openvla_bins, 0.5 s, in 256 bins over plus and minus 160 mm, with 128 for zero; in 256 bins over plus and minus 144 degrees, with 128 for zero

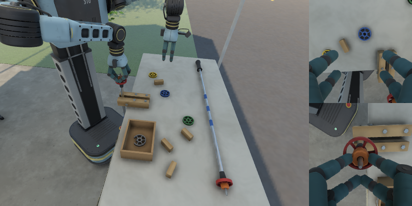R -170 -118 794, -6 72 69, 99 12 -4, 20, tips 19 -18 130, 19 18 131, -19 6 126, -19 -5 126. L 71 -247 832, -6 72 69, -16 67 -72, 67, tips 19 41 131, 19 -42 131, -19 -41 131, -19 41 131. Base. Camera 1399, 6 -72 -69

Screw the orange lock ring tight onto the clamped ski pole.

118 121 135 125 164 163 11 128 132 126 128 124 125 128 125 126 128 131 126 128 128 128 128 128 128 152 128 128 128 128 128 128 128 128 128 128 128 128 128 128 128
